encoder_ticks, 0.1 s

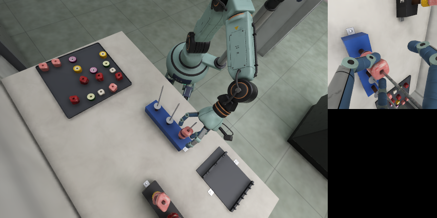R joints -24 5 94 -42 53 112, 555 93 167, 49 -30 -82, 25 -85 46, 69, tips 0 -12 147, 50 29 147, -51 29 147. Torso joints 63. Base. Camera 773 -45 743, -44 0 -90, -32 93 16
1780,2108,3122,1565,2654,3320,69,0,-12,147,50,29,147,-51,29,147,63,0,0,2048

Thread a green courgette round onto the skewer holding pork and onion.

1761,2092,3139,1557,2664,3340,70,0,-12,147,50,29,147,-51,30,147,63,0,0,2048
